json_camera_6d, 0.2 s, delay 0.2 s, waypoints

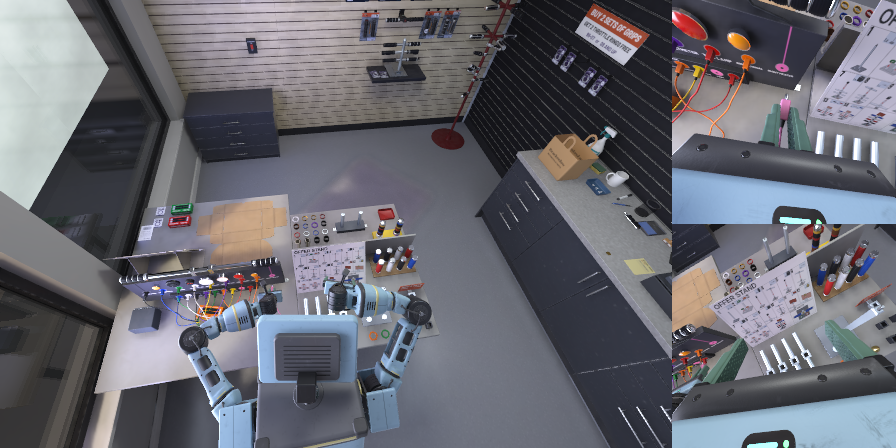R 18 252 1242, 6 -11 99, 99 14 -5, 108. L -329 344 1449, -14 -9 99, 99 -11 13, 12. Base. Camera 1642, 3 -57 -82
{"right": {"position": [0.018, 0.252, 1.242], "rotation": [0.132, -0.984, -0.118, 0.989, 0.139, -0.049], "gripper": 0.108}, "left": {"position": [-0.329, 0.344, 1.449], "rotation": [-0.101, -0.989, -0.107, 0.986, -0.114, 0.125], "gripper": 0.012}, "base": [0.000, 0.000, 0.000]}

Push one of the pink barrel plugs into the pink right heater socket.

{"right": {"position": [0.017, 0.252, 1.241], "rotation": [0.137, -0.983, -0.119, 0.988, 0.144, -0.053], "gripper": 0.108}, "left": {"position": [-0.352, 0.370, 1.540], "rotation": [-0.101, -0.989, -0.104, 0.986, -0.114, 0.125], "gripper": 0.000}, "base": [0.000, 0.000, 0.000]}
